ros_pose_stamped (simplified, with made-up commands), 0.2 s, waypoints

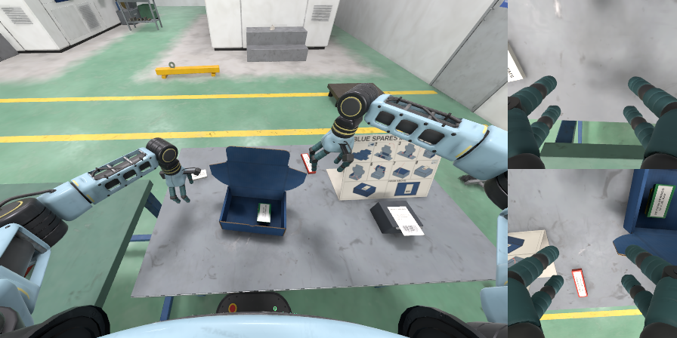R 504 -241 281, 0 1 -100, 3 100 1, 67, tips 19 -42 131, 19 42 131, -19 41 131, -19 -41 131. L 502 280 121, -1 0 -100, -100 -9 1, 73, tips 19 44 131, 19 -45 131, -19 -45 131, -19 44 131. Base. Head 0 50. Camera 129 -1 703, 64 0 -77, 0 -100 0
right_pose: {position: {x: 0.5040, y: -0.2405, z: 0.2806}, orientation: {x: -0.013, y: -1.000, z: -0.003, w: 0.000}}
right_gripper: {position: 0.0674}
right_thumb: {thumb_x: 0.0186, thumb_y: -0.0418, thumb_z: 0.1306}
right_index: {index_x: 0.0186, index_y: 0.0417, index_z: 0.1312}
right_middle: {middle_x: -0.0186, middle_y: 0.0415, middle_z: 0.1309}
right_ring: {ring_x: -0.0186, ring_y: -0.0415, ring_z: 0.1310}
left_pose: {position: {x: 0.5022, y: 0.2799, z: 0.1213}, orientation: {x: 0.737, y: -0.676, z: -0.002, w: 0.002}}
left_gripper: {position: 0.0729}
left_thumb: {thumb_x: 0.0186, thumb_y: 0.0444, thumb_z: 0.1309}
left_index: {index_x: 0.0186, index_y: -0.0447, index_z: 0.1313}
left_middle: {middle_x: -0.0186, middle_y: -0.0446, middle_z: 0.1313}
left_ring: {ring_x: -0.0186, ring_y: 0.0442, ring_z: 0.1314}
base: {forward: 0.0000, left: 0.0000, turn_left: 0.000}
head: {pan: 0.001, tilt: 0.872}

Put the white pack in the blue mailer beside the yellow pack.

right_pose: {position: {x: 0.5045, y: -0.2403, z: 0.2804}, orientation: {x: -0.013, y: -1.000, z: -0.002, w: 0.000}}
right_gripper: {position: 0.0682}
right_thumb: {thumb_x: 0.0186, thumb_y: -0.0416, thumb_z: 0.1306}
right_index: {index_x: 0.0186, index_y: 0.0425, index_z: 0.1311}
right_middle: {middle_x: -0.0186, middle_y: 0.0425, middle_z: 0.1309}
right_ring: {ring_x: -0.0186, ring_y: -0.0422, ring_z: 0.1310}
left_pose: {position: {x: 0.5023, y: 0.2805, z: 0.1210}, orientation: {x: 0.737, y: -0.676, z: -0.002, w: 0.002}}
left_gripper: {position: 0.0738}
left_thumb: {thumb_x: 0.0186, thumb_y: 0.0446, thumb_z: 0.1309}
left_index: {index_x: 0.0186, index_y: -0.0455, index_z: 0.1311}
left_middle: {middle_x: -0.0186, middle_y: -0.0454, middle_z: 0.1311}
left_ring: {ring_x: -0.0186, ring_y: 0.0452, ring_z: 0.1313}
base: {forward: 0.0431, left: -0.0177, turn_left: 0.058}
